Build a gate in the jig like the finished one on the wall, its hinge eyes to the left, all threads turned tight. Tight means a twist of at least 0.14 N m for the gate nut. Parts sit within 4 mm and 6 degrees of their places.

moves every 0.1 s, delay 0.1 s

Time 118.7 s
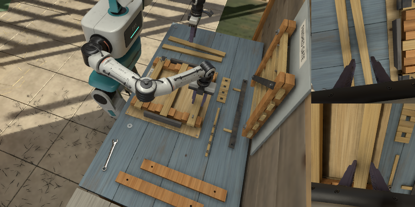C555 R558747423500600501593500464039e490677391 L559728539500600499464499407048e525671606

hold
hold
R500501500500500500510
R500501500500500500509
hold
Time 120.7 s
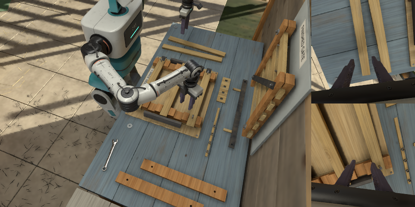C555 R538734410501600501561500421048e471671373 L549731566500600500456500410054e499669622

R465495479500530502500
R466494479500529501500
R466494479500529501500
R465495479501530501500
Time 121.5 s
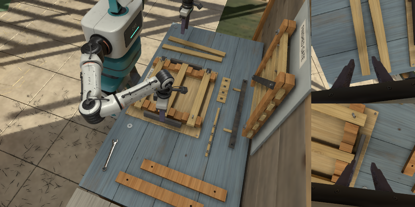C555 R507729391501600500475500403048e438670360 L549731565500600500456500410054e500669622

R482497489
R495499497
R500500500500500501500
hold
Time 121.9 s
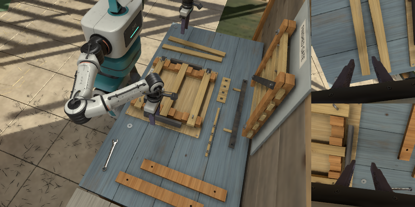C555 R499728386500600500463500407048e428669360 L549731565500600500456500410054e500669622

L502502499
L510511495
L519521491
L525528488
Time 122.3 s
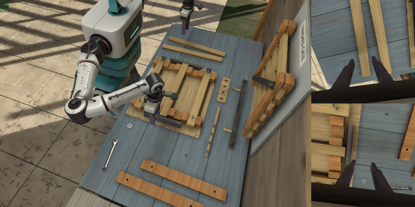C555 R498728386500600500463500407048e429669360 L551733564500600500456500410054e502669621

L526532488
L518534491
L509533495
L504526498
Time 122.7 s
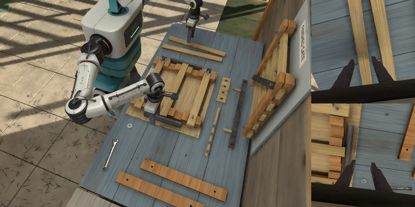C555 R499728386500600500463500407048e429669360 L561747560499600500456500410054e512673616

L501519500
L500510500
hold
hold
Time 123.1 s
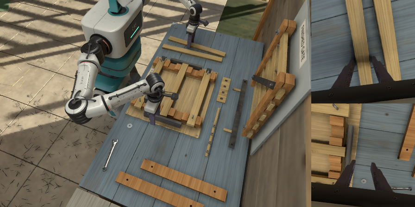C555 R499728386500600500463500407048e429669360 L562756559500600500456500410054e513674615

L500500500500501500474
hold
hold
hold
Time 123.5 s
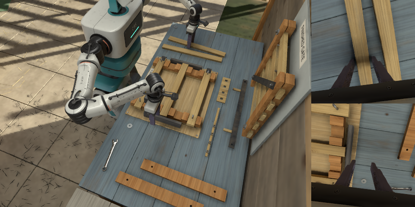C555 R499728386500600500463500407048e429669360 L562756559500600500455500411046e514674615

hold
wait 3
L500489500
L499476499500501500500
L497463495500507500500
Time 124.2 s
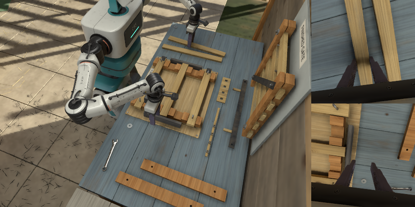C555 R499728386500600500463500407048e429669360 L562754559500600500455500411039e513674615

L494455489500513500500
L489457478500518500500
L483466467500522500500
L479478459500523500500
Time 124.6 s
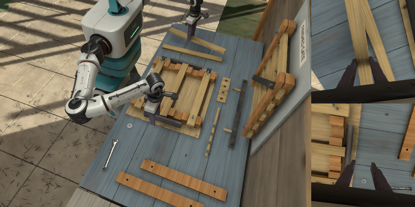C555 R499728386500600500463500407048e429669360 L559737554500600500440500420039e515672614

L476489455499524500500e525497481
L476496453499524500500e528496475
L475499452499524500500e530498470
L475500452500524500500
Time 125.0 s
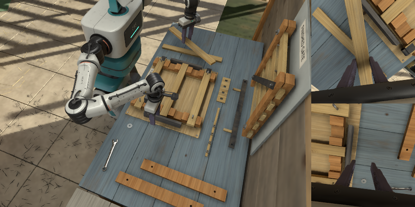C555 R499728386500600500463500407048e429669360 L549730534500600500415500448039e526671605

L475500452499523500500
L475500452499523500500
L475499452499524500500
L475499452499524501500
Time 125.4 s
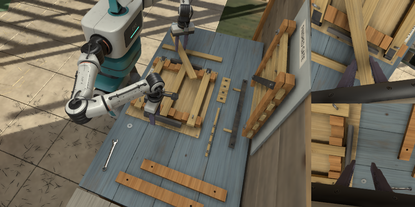C555 R499728386500600500463500407048e429669360 L537730513501600501402501482039e540672587

L475500452499524501500
L475500453499524500500
L475499453499522500500e509497445
L477499457499516500500
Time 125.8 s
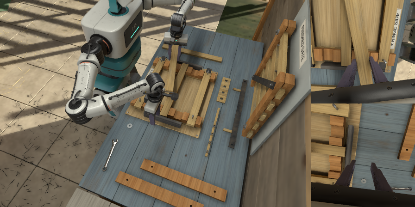C555 R499728386500600500463500407048e429669360 L526730492500600501402500520039e548673562

L481499464499510500500
L489500479
L496500493499501500500
hold
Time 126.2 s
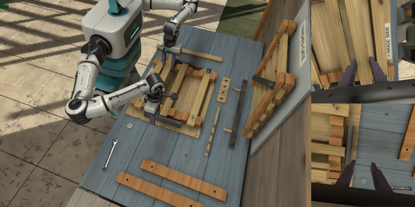C555 R499728386500600500463500407048e429670360 L518730476501600501407500537039e549672544

hold
L497508490499500501500
L494516480
L494520481
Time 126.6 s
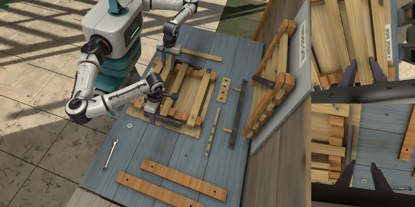C555 R499728386500600500463500407048e429670360 L518731476501600500407500537039e549673542

L495519487
L497517494
L499513498
L500507499
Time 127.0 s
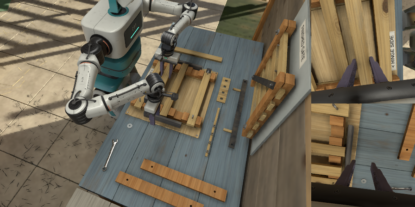C555 R499728386500600500463500407048e429670360 L515740469500600500407500537039e548677536

hold
hold
hold
L500500500
L500501500
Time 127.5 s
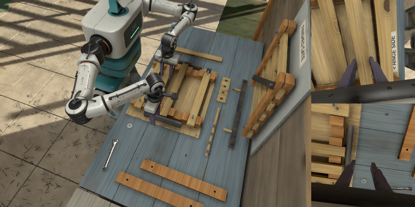C555 R499728386500600500463500407048e429670360 L515742468500600500407500537039e548679536

L500502500
L500504500
L500505500
L500505500
